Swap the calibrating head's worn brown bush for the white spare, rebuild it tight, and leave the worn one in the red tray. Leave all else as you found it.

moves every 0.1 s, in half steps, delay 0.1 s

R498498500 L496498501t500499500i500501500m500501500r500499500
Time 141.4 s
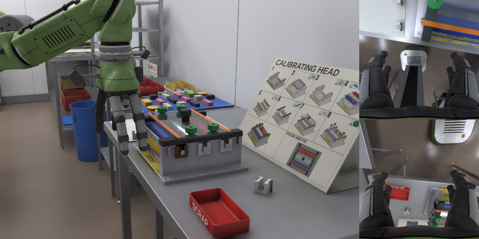C516 R468558420500600500450500587126t518426647i518574647m482574647r482426647e396518434 L456558508500600500550500413126t518574647i518426647m482426647r482574647e380511516

R503498516t500506500i500494500m500494500r500506500 L491498516t500494500i500506500m500506500r500494500
R509498539t500512500i500489500m500489500r500511500e505492503 L482496538t500488500i500512500m500512500r500488500e495502505
R516496566t500511500i500489500m500489500r500511500 L472494560t500489500i500512500m500512500r500488500
R520494590t500509499i500490499m500490499r500510499 L460496582t500491500i500511500m500511500r500489500
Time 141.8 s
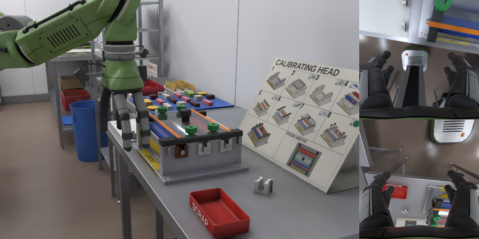C516 R470558426500600500450500587114t518435647i518565647m482565647r482435647e396518434 L454557513500600500550500413114t518565647i518435647m482435647r482565647e379512518

R516494603t500506500i500489500m500489500r500511500 L454496594t500494500i500511500m500511500r500489500
R511494608t500505500i500489500m500489500r500511500 L452496594t500495500i500511500m500511500r500489500
R507494608t500505500i500488500m500488500r500512500 L449498592t500495500i500511500m500511500r500489500
R499496608t500507500i500489500m500489500r500511500 L449498590t500493500i500511500m500511500r500489500
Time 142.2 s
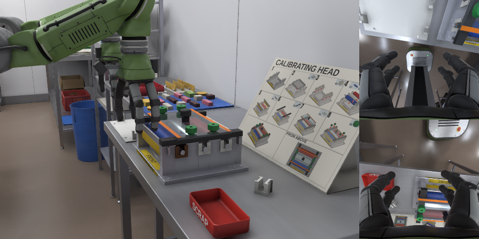C516 R474557448500600499450501587093t518443647i518552647m482552647r482448647e401518436 L444557533501600499550499413092t518556647i518449647m482449647r482551647e370513523

R491496607t500508500i500489500m500489500r500511500 L457498579t500492500i500511500m500511500r500489500
R484498606t500508500i500488500m500488500r500512500 L468498559t500491500i500512500m500512500r500488500
R478498605t500509500i500488500m500488500r500512500 L478500536t500491500i500512500m500512500r500488500
R470498605t500509500i500488500m500488500r500512500 L489500518t500491500i500512500m500512500r500488500
